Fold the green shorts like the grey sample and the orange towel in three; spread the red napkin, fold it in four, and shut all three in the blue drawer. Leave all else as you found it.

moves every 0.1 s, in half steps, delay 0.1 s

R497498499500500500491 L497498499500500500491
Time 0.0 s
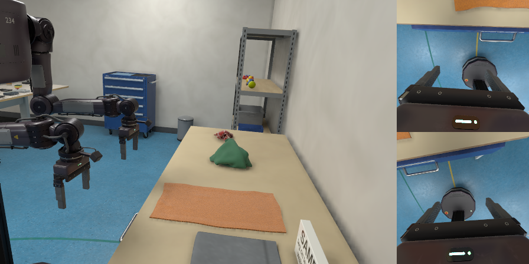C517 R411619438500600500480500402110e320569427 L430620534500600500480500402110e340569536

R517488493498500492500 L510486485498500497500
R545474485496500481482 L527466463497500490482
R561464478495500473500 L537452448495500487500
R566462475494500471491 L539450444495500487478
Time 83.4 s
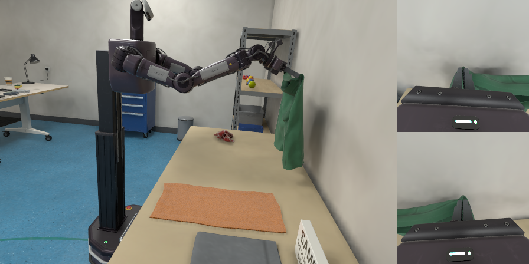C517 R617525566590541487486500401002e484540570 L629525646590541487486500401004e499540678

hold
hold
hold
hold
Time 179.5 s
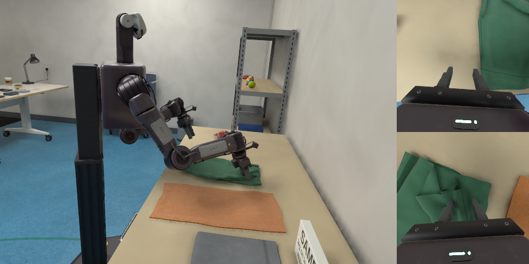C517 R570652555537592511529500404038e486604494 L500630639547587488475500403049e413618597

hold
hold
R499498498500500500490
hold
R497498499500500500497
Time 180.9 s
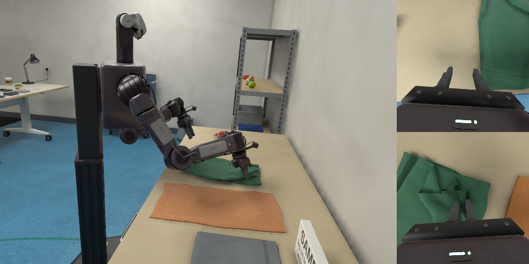C517 R570652555537592511529500404013e486604494 L500630639547587488475500403049e413618597

R498500501500500500495
R497500499500500500495
R497500499
hold
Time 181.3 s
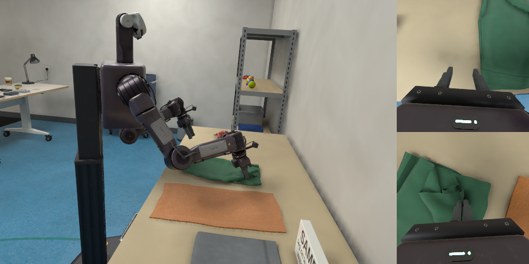C517 R570651555537592511529500404003e486604494 L500630639547587488475500403049e413618597

hold
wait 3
R502480496
R505460492
R508454493
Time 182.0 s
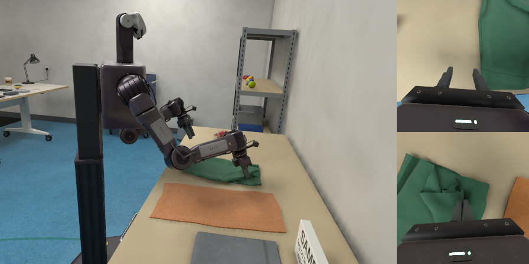C517 R571649555537592511529500404003e487604495 L500630639547587488475500403049e413618597

R507458491
R506468490e513492511
R504480491502500499500
R505490488509510499500
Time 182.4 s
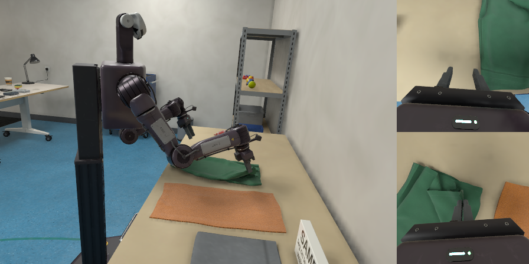C517 R573641553537592511529500404003e488603499 L500630639547587488475500403049e413618597

R505496488513518499500
R502498487515522498500
R501498486517524497500
R501498486517522497500
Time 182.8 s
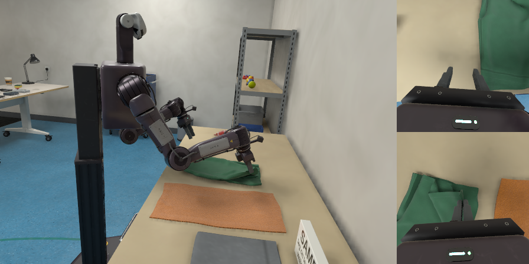C517 R574641550540590515516510402003e486605497 L500630639547587488474500403049e413618597

R502500483516522495500
R502500483516524495500
R501500486517522497500
R500502488521518499500
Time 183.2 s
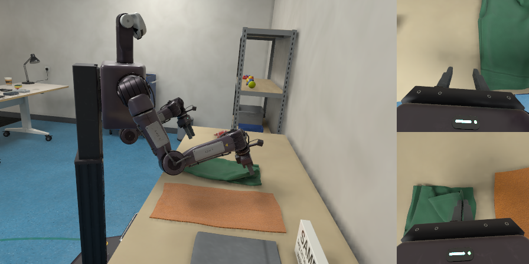C517 R575641547546587519499522402003e481608492 L500630639547587488475500403049e413618597

R497506488522514501500
R496510489523512500500
R498514489523512500500
R497518488522512501500
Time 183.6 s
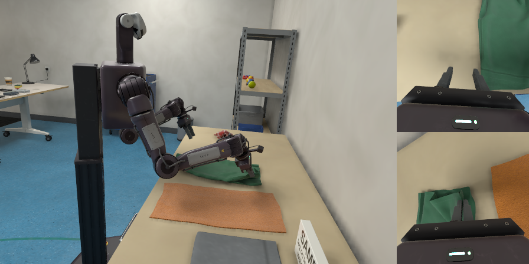C517 R574643544548583529488538408003e475610489 L500630639547587488475500403049e413618597

R497520488523512503500
R498520489524512502500
R497520490522510501500
R496514493512506500500
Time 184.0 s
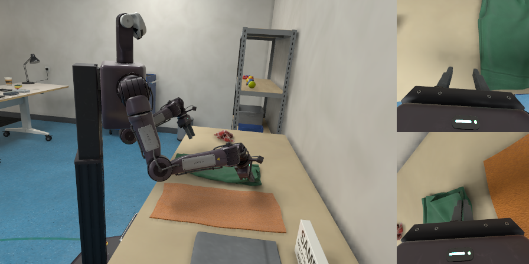C517 R574648541549578539479553418003e469613488 L500630639547587488475500403049e413618597

R497504499504502500500
R498498501
hold
hold
R497500495
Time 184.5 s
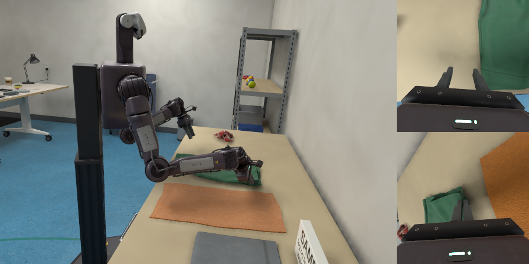C517 R574649541550577541478556420003e467613488 L500630639547587488475500403049e413618597

R499504491500502500507
R499502494
hold
hold
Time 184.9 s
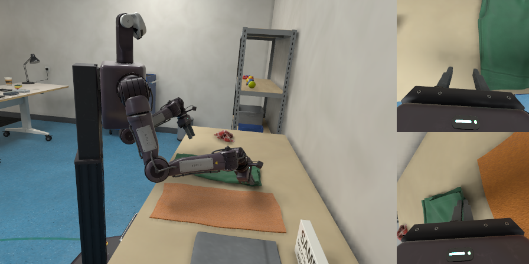C517 R574650540550577540477556421003e467613488 L500630639547587488475500403049e413618597

R498498501499500498509
hold
R497498499500500500509
hold
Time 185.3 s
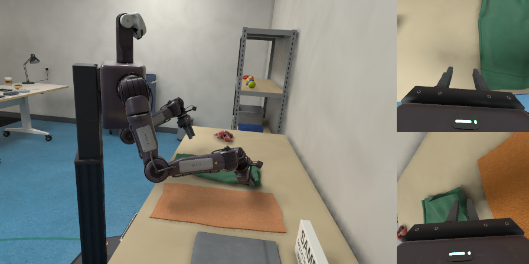C517 R574650540550577540478556420019e467613487 L500630639547587488475500403049e413618597

R497496499500500500503
R496488489
R493476476
R489462469
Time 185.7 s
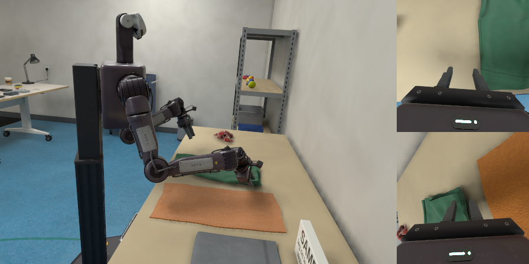C517 R574649539550577540477556420031e467613487 L500630639547587488475500403049e413618597

R487454466497498499504
R486456469489490497500e518490483
R485458474478482494500
R479458480474478495500
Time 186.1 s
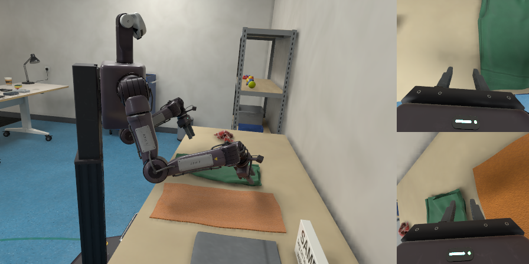C517 R572640531550577539481554418035e467613484 L500630639547587488475500403049e413618597

R473456481475478494504
R465456484474478492500e521478465
R460454487474478492500e528462437
R457452490474478492500e539434405
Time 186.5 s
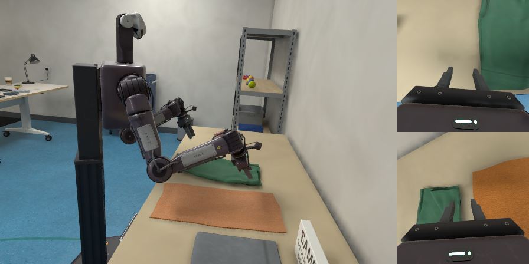C517 R566631527549582531498536407039e472609479 L500630639547587488474500403049e413618597

R452452493473478493504e549404386
R444452496474478495500e550382392
R439454499476478495500e547374414
R444458500479482496500e540384442
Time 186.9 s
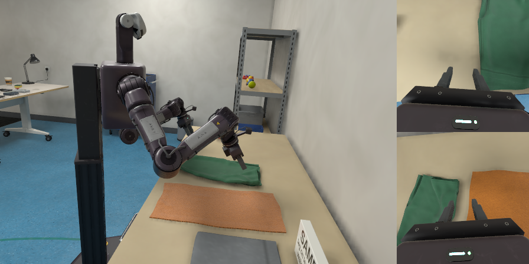C517 R556620525550584522516516403043e481590456 L500630639547587488475500403049e413618597

R451464503482484497500e536398467
R456468505485486497500e532406479
R472480500490492499500e519440489
hold
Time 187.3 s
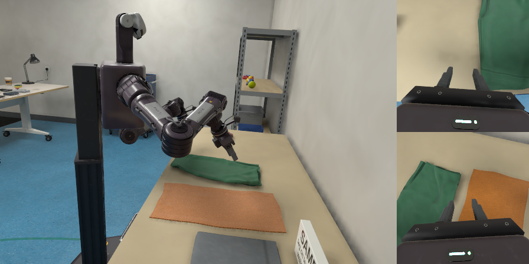C517 R545612526550585516528501404043e488566447 L500630639547587488475500403049e413618597

R496500500
hold
hold
hold
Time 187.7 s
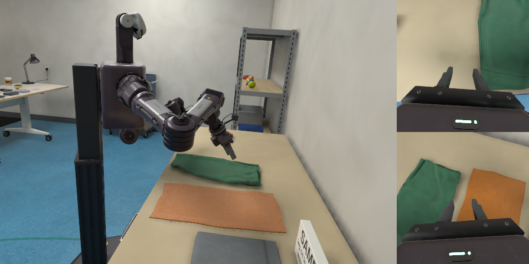C517 R544611525550585515529500404043e489563446 L500630639547587488475500403049e413618597

hold
R498498504
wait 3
R497494502 L498496501
R497480502e503482501 L498484501e501486506
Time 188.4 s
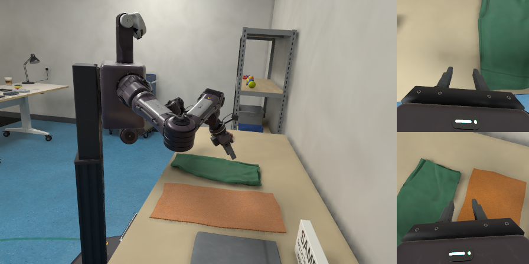C517 R544611525550585515529500404043e489564446 L500630639547587488475500403049e413618597

R497464502e502464499 L497466502e501468506
R498454501e501458502 L497456502e502458503
R497454499e501460502 L498454501e502458503
R498460501e501460502 L498460501e503458498
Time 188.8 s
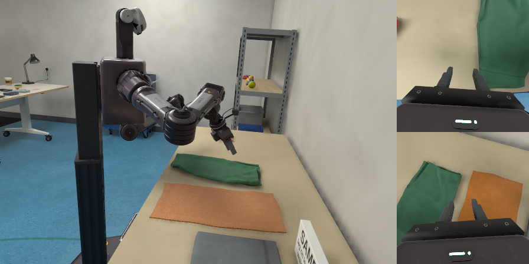C517 R544605526550585515529500404043e490557446 L500624639547587488474500403049e413612599

R498472501e500470500 L498474501e503466494
L497490499e502484496
Le503498501
hold
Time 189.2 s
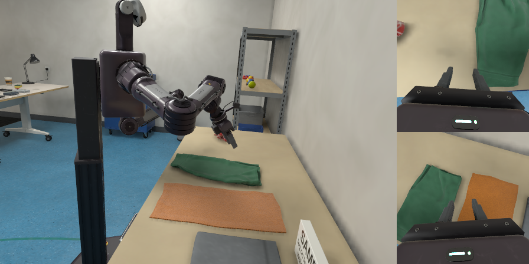C517 R544599525550585515529500404043e489550446 L500618639547587488475500403049e413605598

hold
hold
hold
Le500504523
hold
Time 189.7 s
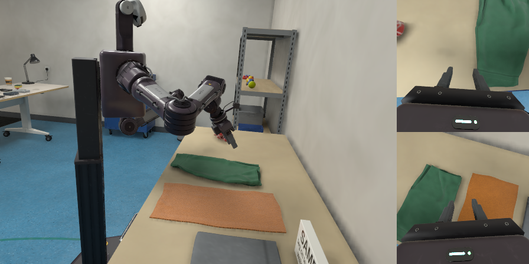C517 R544599526550585515529500404043e489551446 L500618639547587488475500403049e413605598

Le500502523
hold
hold
hold
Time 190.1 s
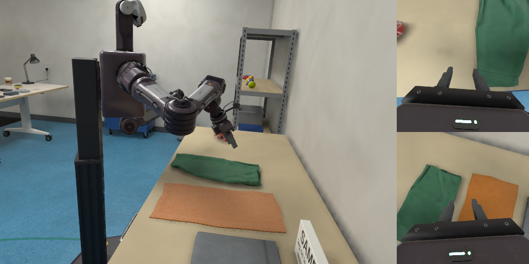C517 R544599526550585515529500404043e489551446 L500618639547587488475500403049e412606603

B499501497
B496504487
B492509472
L495498503500500500500 B488515457
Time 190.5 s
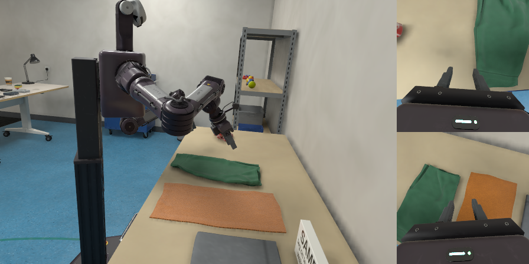C517 R542599522550585514527500404043e487551445 L501618637546588487472500404049e412606603

B485519445
B483521437
B482523432
B482523431
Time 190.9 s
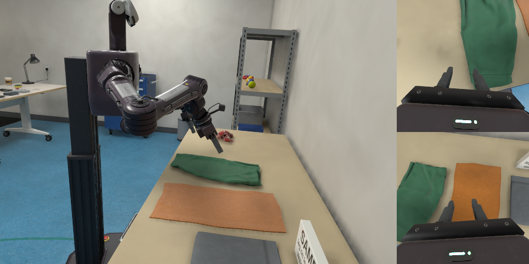C517 R526599506552585505509500400043e461551440 L505618626543588479456500410049e412606608

B483522435
B485520441
B487517451
B490512463
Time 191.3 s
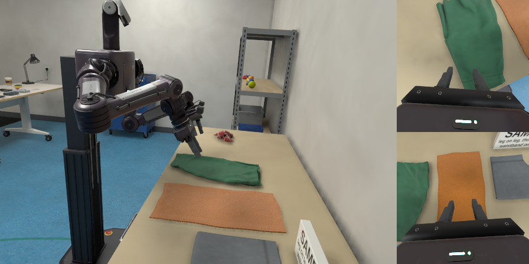C517 R506599491552585495490500401043e428551439 L509618613538588471439500421049e414606614

B494507478
hold
hold
hold
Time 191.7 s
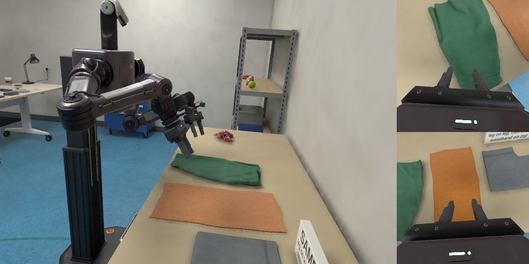C517 R499599488551585492484500401043e415551441 L510618610537588469435500424049e415606616

hold
hold
L495498503
hold
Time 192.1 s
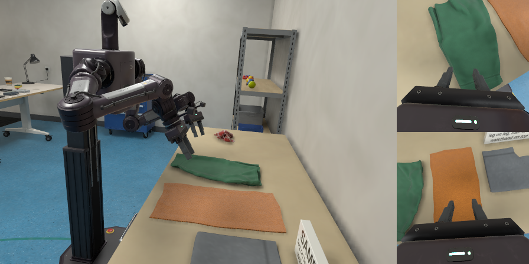C517 R500599488551585492484500401043e416551441 L510618609537588469435500424049e415606615

hold
L486508499505512501503
L471518498512524505500
L464522498515528505500
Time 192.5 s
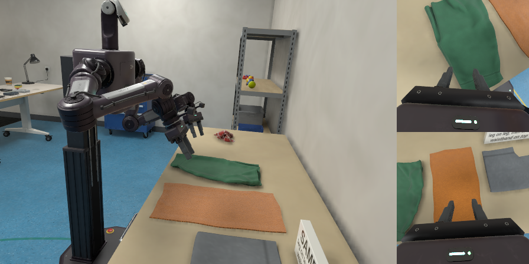C517 R500599488551585492484500401043e415551441 L508619609534589469430502429049e414606616

L467520499515528505505
L467520499513528506500
L467522499513528506500
L468522498512528505500
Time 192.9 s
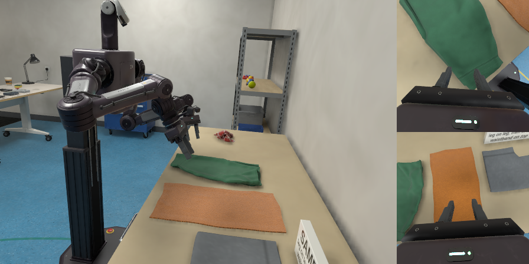C517 R500599488551585492484500401043e415551441 L500624608523593473416505446054e410606622

L468520498512528505503
L467520499515528505500
L465520500515528505500
L468520500513526506500
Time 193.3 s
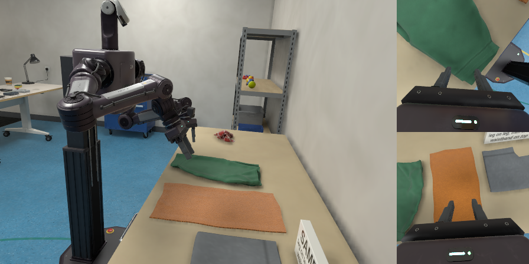C517 R500599488551585492484500401043e415551441 L493629607514597480406507466057e405606627

L469520499513526506500e494494534
L469520499515528505500e495494535
L468520500514528504504e493494532
L468520500512528505500
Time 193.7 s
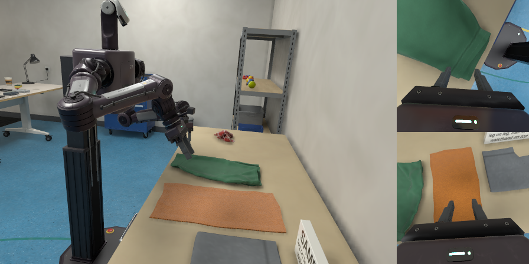C517 R500599488551585492484500401043e415551441 L487634607506599488401505488057e403604635

L468520500513528506505
L468520500513528506500
L472518500512526505500
L484510500508516502500
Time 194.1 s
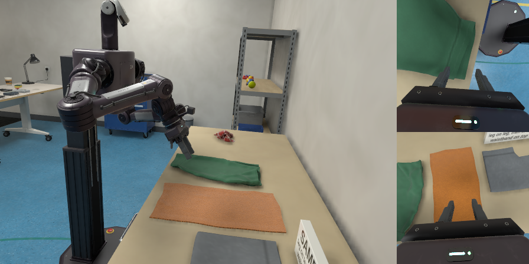C517 R500599488551585492484500401043e416551441 L480638607501600498400501510062e401603642

hold
hold
hold
hold
L497516479498498497497
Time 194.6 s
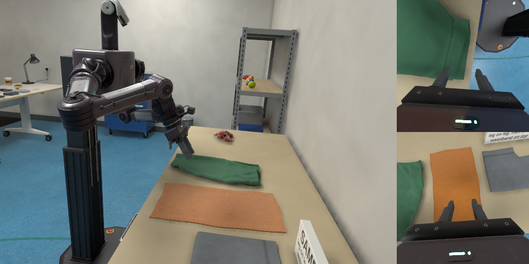C517 R500599488551585492484500401043e416551441 L479639607500600500401500514062e401602645

L499530459498498492494
L500532461498500489500
L500528472498500489500
L499526487
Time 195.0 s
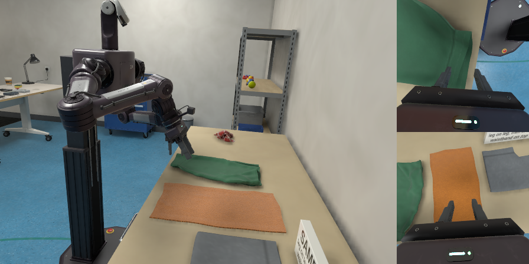C517 R500599488551585492484500401043e416551441 L479645599506600499401506514056e400602643

L500524496
L499520498499500498500
L497516499
L498514501
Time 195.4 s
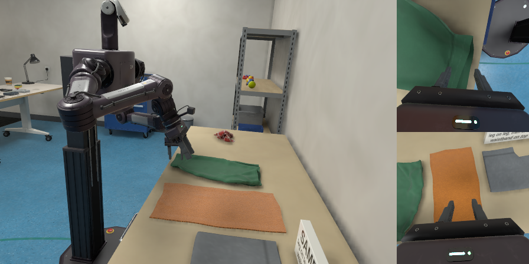C517 R500599488551585492484500401043e416551441 L479650597508600499401508513056e398602641

L499512503
L498506501
L498502501
hold
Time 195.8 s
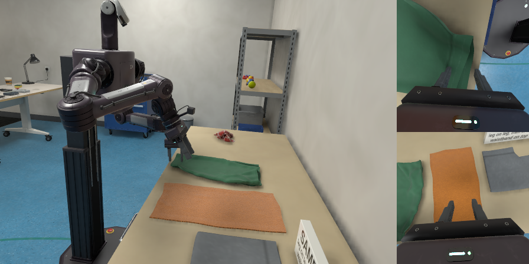C517 R500599488551585492484500401043e416551441 L479653597508600499401508513056e397602640

hold
hold
hold
hold
L498500504
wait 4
L499500503
L499502503
L498502501
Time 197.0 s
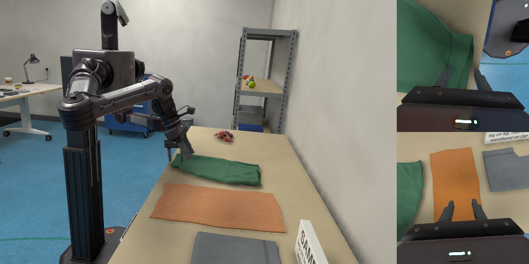C517 R500599488551585492484500401043e416551441 L479653598508600499401508513056e396602639

L498502501500500500486
hold
hold
hold
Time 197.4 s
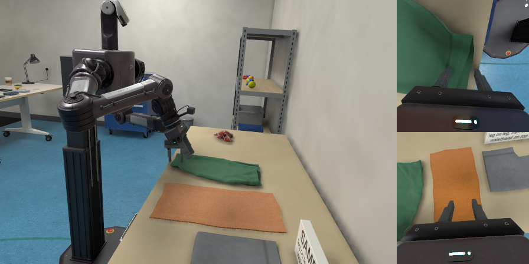C517 R500599488551585492484500401043e416551441 L479653598508600499401508513056e396602639

hold
hold
L498500501500500500490
L498500501500500500490
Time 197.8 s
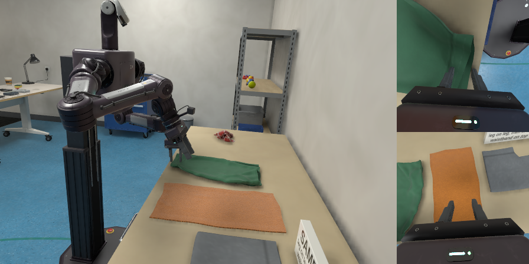C517 R500599488551585492484500401043e416551441 L479653598508600499401508513042e396602639

L499502503500500500495
hold
L498502501
hold
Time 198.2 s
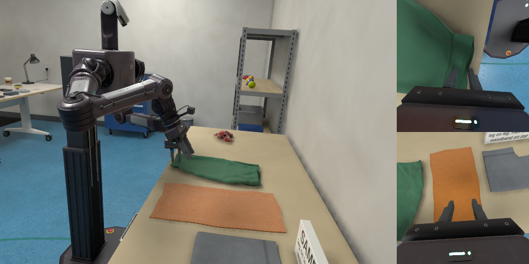C517 R500599488551585492484500401043e416551441 L479654598508600499401508513027e396602639

L498502501500500500490
L499502503500500500490
L499502503500500500496
hold
hold
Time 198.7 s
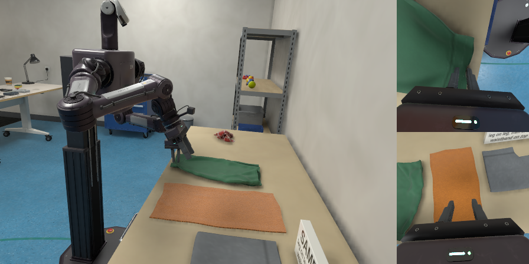C517 R500599488551585492484500401043e416551441 L479654598508600499401508513017e396602639

hold
L498504501
hold
L498502501500500500493
